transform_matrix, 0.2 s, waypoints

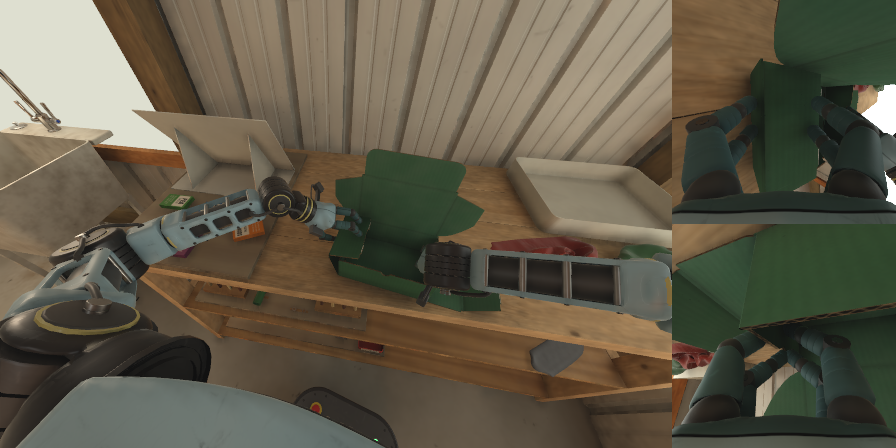R 494 -90 913, 59 -13 -80, 22 98 0, 0, tips 18 -7 130, 19 5 129, -19 8 129, -19 -1 128. L 500 150 936, 43 -58 -69, 5 -75 66, 55, tips 19 36 131, 19 -36 131, -19 -39 132, -19 36 131. Base. Head 22 48. Camera 123 31 1397, 62 25 -74, 38 -93 0
right matrix: -0.777 0.219 0.590 0.494 0.175 0.976 -0.131 -0.090 -0.604 0.002 -0.797 0.913; gripper: 0.000; thumb: 0.018 -0.007 0.130; index: 0.019 0.005 0.129; middle: -0.019 0.008 0.129; ring: -0.019 -0.001 0.128
left matrix: 0.902 0.046 0.429 0.500 0.314 -0.751 -0.581 0.150 0.296 0.658 -0.692 0.936; gripper: 0.055; thumb: 0.019 0.036 0.131; index: 0.019 -0.036 0.131; middle: -0.019 -0.039 0.132; ring: -0.019 0.036 0.131
base: 0.000 0.000 0.000
head: 0.385 0.837

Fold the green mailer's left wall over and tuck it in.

right matrix: -0.780 0.220 0.586 0.495 0.178 0.975 -0.130 -0.091 -0.600 0.003 -0.800 0.906; thumb: 0.019 0.017 0.115; index: 0.016 -0.027 0.106; middle: -0.019 -0.025 0.105; ring: -0.019 0.027 0.106
left matrix: 0.864 0.052 0.501 0.504 0.297 -0.856 -0.423 0.140 0.407 0.514 -0.755 0.932; gripper: 0.047; thumb: 0.019 0.032 0.131; index: 0.019 -0.029 0.131; middle: -0.019 -0.032 0.131; ring: -0.019 0.029 0.131
head: 0.383 0.837
